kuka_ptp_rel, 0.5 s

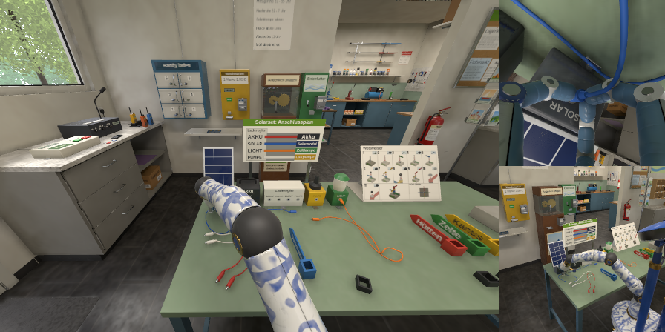R joints -34 39 -2 70 -30 41 -46, 687 300 803, 63 0 -78, -9 99 -8, 8, tips 0 -16 133, 10 6 130, -2 8 131. Torso joints 273. Base. Camera 31 151 1328, 90 -1 -44, -1 -100 0

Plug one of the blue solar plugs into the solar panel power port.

PTP_REL {A1 -0.65, A2 0.67, A3 -0.27, A4 -1.08, A5 -0.20, A6 0.65, A7 0.74}
GRIP(0.0)
SET_base({forward -0.1, left 0.0, turn_left -0.05})
